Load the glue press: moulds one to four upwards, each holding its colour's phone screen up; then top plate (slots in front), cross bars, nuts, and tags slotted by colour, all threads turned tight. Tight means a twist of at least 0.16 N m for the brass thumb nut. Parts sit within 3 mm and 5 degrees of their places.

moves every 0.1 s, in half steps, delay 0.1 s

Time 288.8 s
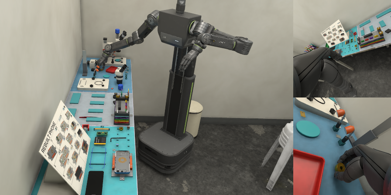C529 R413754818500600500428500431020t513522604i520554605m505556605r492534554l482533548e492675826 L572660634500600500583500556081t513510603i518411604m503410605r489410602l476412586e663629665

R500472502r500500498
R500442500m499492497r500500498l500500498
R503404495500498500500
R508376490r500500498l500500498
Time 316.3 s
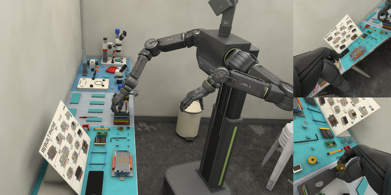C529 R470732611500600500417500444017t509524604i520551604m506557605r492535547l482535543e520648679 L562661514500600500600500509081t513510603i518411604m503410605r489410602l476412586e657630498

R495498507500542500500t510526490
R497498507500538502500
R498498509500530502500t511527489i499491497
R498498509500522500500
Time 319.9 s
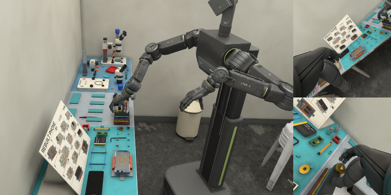C529 R469732611500600500401500488046t511508603i520567606m505566605r492534554l482533550e521653675 L562661515500600500600500509081t513510603i518411604m503410605r489410602l476412586e657630498

R504490501500496500500t501503501i500499500r500499501
R504472499502492500500i500499500
R508464492506480501500
R514472478515460501500
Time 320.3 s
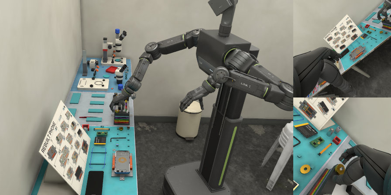C529 R469729610500600500401500485041t513513605i520566606m505565605r492534556l482533550e521652676 L562661514500600500600500509081t513510603i518411604m503410605r489410602l476412586e657630498

R520486469521442503500
R525496464524434505500e488476474
R525498464523432509500
R527500465523430509500
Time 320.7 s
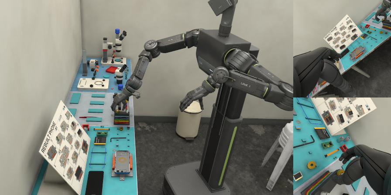C529 R472727605496599512412502453040t513513605i520566606m505565605r492533556l482533550e519648674 L562661514500600500600500509081t513510603i518411604m503410605r489410602l476412586e657630498

R527500465521430512500
R525502466520430514500
R524522470516438515500
R519560477511450514500e508524463
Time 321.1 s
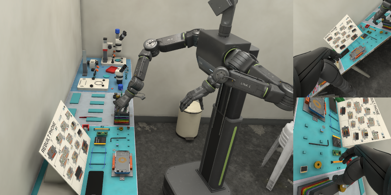C529 R476727598481596520439505421040t513513605i520566606m505565605r492533556l482533550e518645670 L562661514500600500600500509081t513510603i518411604m503410605r489410602l476412586e657630498

R515586486506468509500
R509586494503482503500
R504564499
R503534503
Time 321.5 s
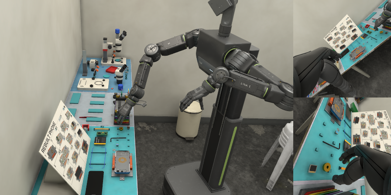C529 R478741595472594520456506411040t513513605i520566606m505565605r492533556l482533550e520651664 L562661514500600500600500509081t513510603i518411604m503410605r489410602l476412586e657630498

hold
hold
hold
hold
R498516500
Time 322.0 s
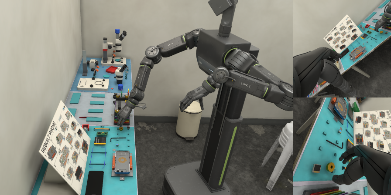C529 R478744596472594520456506410040t513513605i520566606m505565605r492533556l482533550e521654662 L562661514500600500600500509081t513510603i518411604m503410605r489410602l476412586e657630498

R496530499498500502500
R496540499
R496538499
R498532500
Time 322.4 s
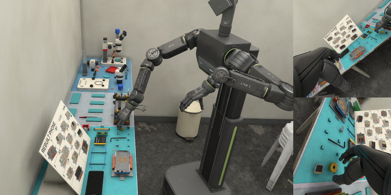C529 R477747595472594520456505410040t513513605i520566606m505565605r492533556l482533550e523657660 L562661514500600500600500509081t513510603i518411604m503410605r489410602l476412586e657630498

R500526502
R502516502
hold
hold
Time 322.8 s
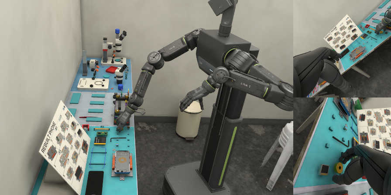C529 R477753595471594519456505410040t513513605i520565605m505565605r492533556l482533550e526661657 L562661514500600500600500509081t513510603i518411604m503410605r489410602l476412586e657630498

hold
hold
Rt500505500i501495500m500495500
hold
Rt500505500m500495500
